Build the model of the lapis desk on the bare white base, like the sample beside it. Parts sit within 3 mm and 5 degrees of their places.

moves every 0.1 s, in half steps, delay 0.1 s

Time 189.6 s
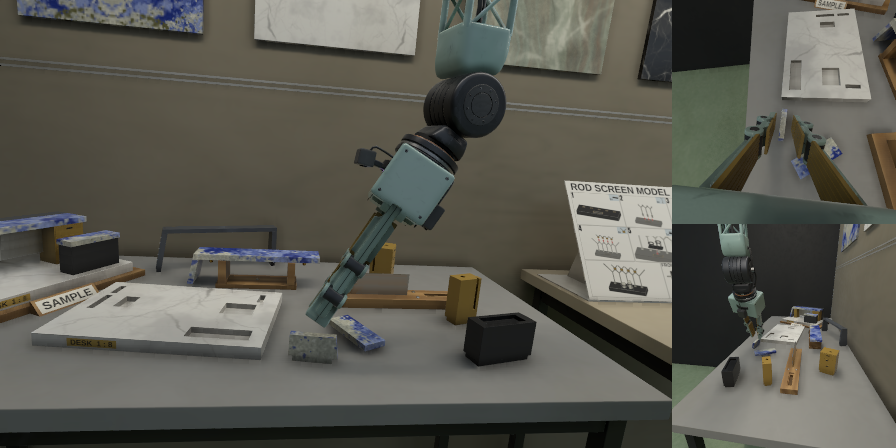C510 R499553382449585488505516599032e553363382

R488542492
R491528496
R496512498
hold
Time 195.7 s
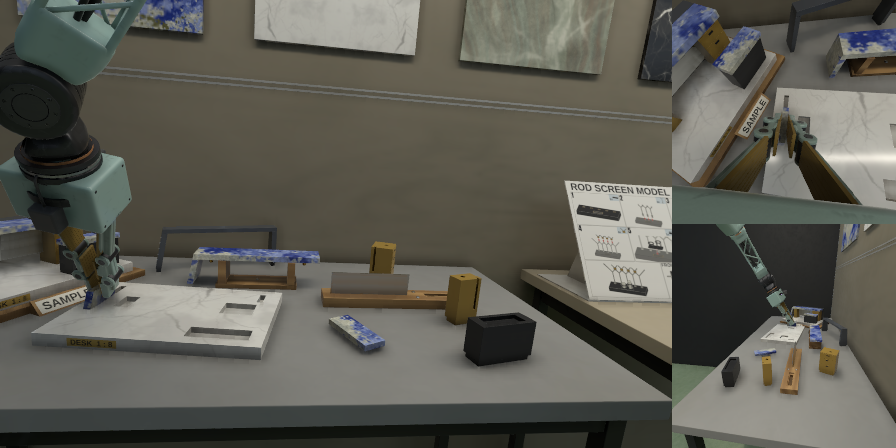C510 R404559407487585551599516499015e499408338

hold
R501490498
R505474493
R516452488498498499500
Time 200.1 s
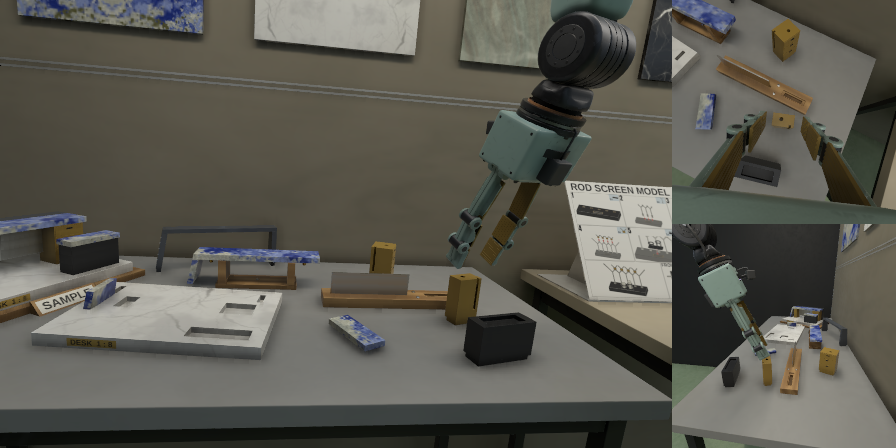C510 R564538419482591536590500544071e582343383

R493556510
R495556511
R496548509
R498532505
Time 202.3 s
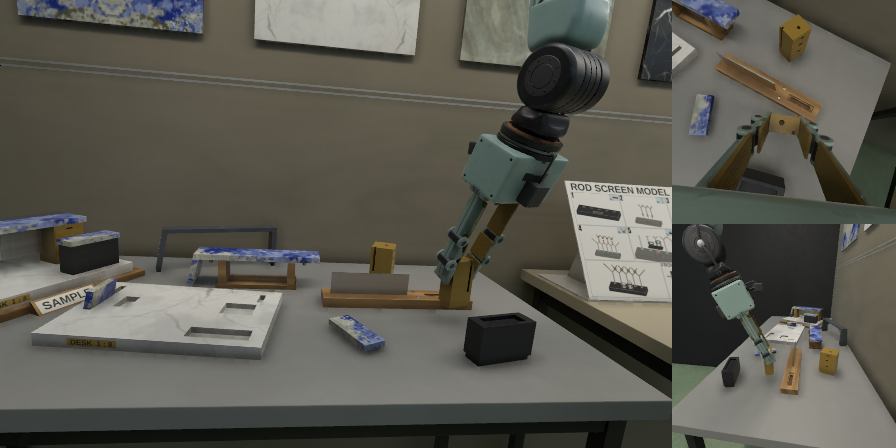C510 R557545422481591537587499549050e575350387

R386478491503472497500
R386484491502472496500
R389486490501472498500
R389490490501472498500
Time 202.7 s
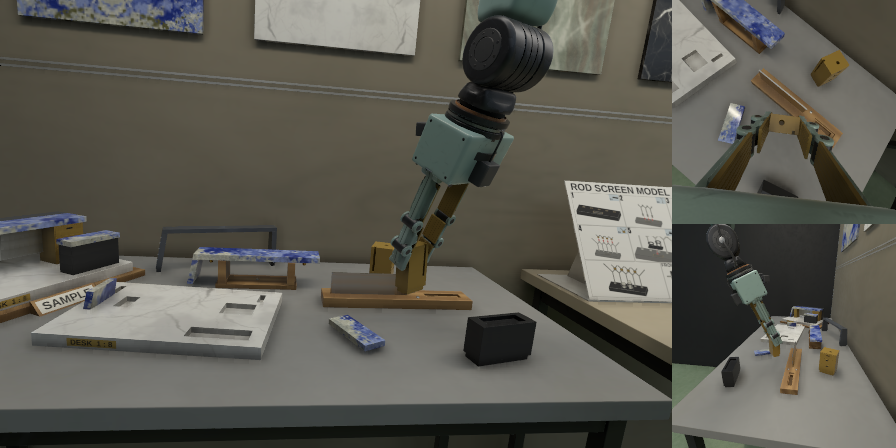C510 R534539419479591535577493564050e566346374

R388492492500474500500
R386492491500474500500
R385494493500476500500
R385496493498476499500
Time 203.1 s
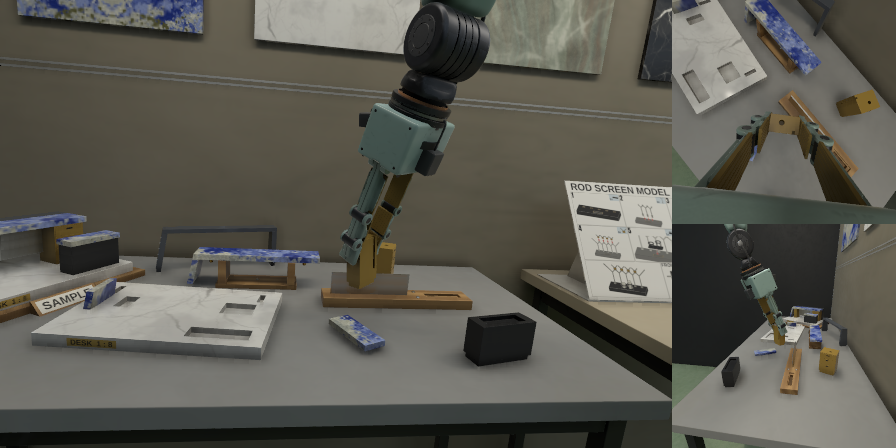C510 R511538417476592530563491577050e558347368

R386496491497476501500
R385496493499476502500
R382494494499476502500
R379494492499478502500
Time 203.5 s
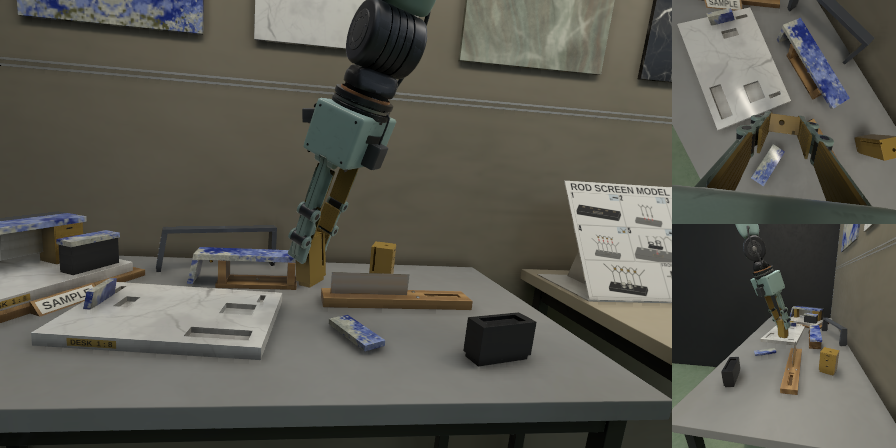C510 R488538415472593524549492587050e550352365

R377496491499478502500
R373494490499478502500
R376500489498478504500
R376502489498476505500
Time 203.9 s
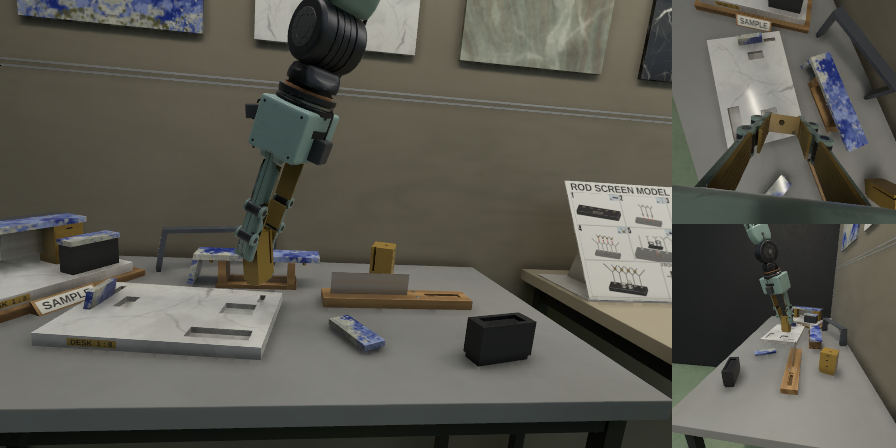C510 R465538414470594518535493593050e542359363

R379504488497476507500
R381506491496476509500
R384512490495478511500
R386514491495478511500
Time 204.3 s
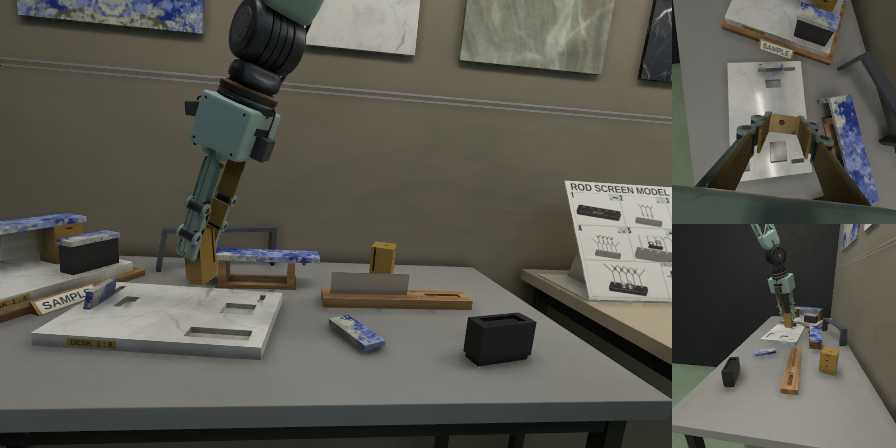C510 R441539412467594511519496598050e532368363

R396516493497478512500
R408518494498480510500
R432524496498486510500
R453530497499492508500
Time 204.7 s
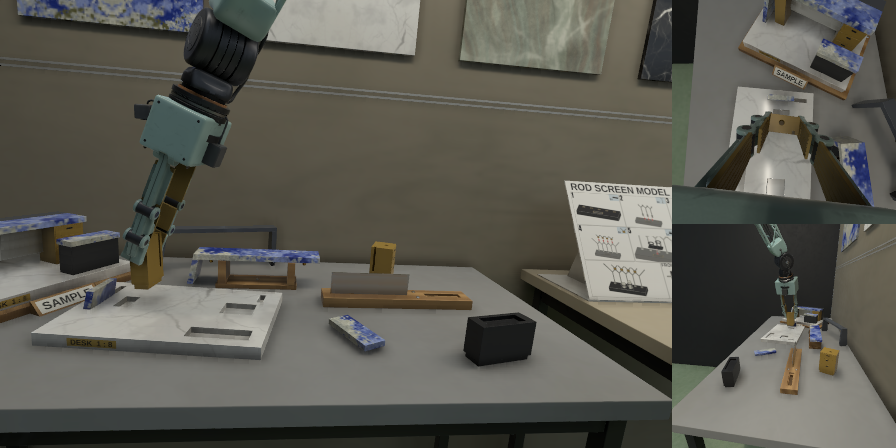C510 R420542410462593503504499600050e524381364

R478532501499496506500
R494526504
R502516505
hold
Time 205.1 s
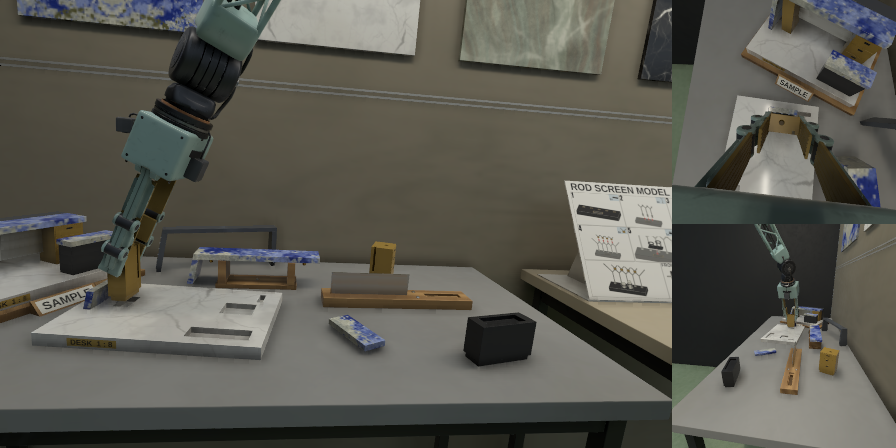C510 R413547409460592500500500600050e520388365

hold
hold
hold
hold
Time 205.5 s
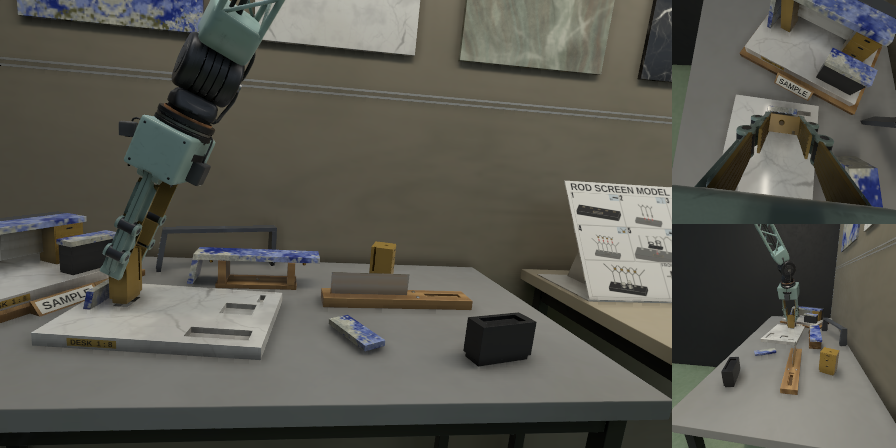C510 R413548410459591501500500600050e520388366

hold
R501502498
R501504498
R501508498
R502508501
R502510501
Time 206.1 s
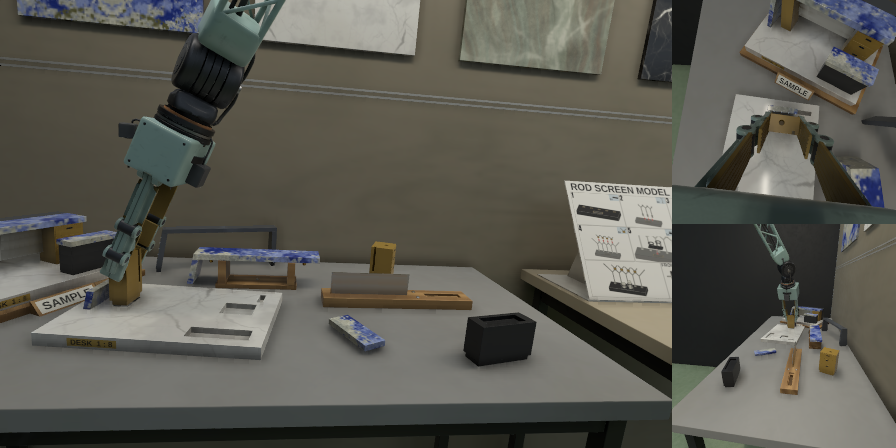C510 R414549409459591501500500600050e520389366

R500508500
R500510500
R500508500
hold
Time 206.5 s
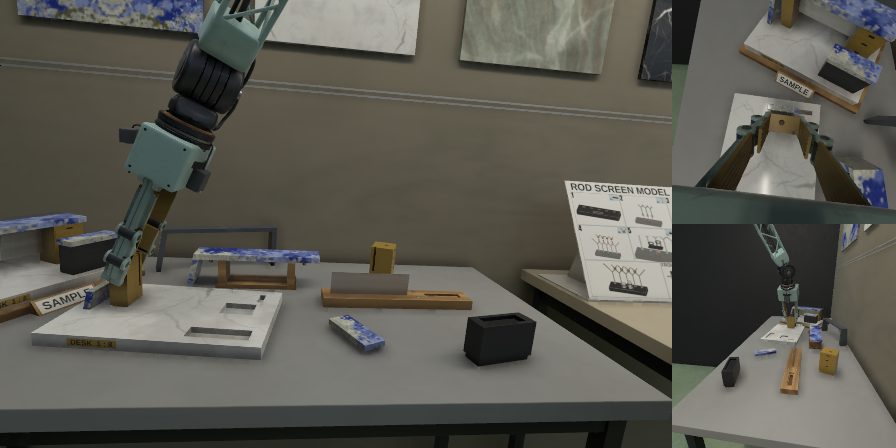C510 R414551410459591500500500600050e520390366

hold
R500502500498500499516
hold
hold
